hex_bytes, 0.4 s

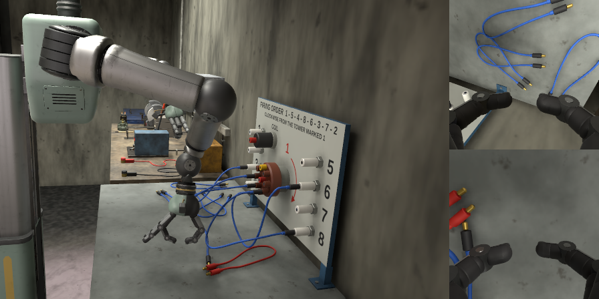R -99 537 1024, -4 97 -26, -99 -7 -8, 24, tips 0 -22 129, 23 100 131, 0 20 130, -23 100 131. L -177 348 1624, 29 92 -28, -25 35 90, 24, tips 0 22 129, 23 -102 129, 0 -20 130, -23 -101 131. Base. Camera 602, 1 23 97, 100 -6 0

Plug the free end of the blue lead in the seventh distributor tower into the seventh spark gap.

7B570F83F7EB822787CFD8008008008008008008008008008008008008047F2800800800800CE9800800800800800800800800800800800800800800800
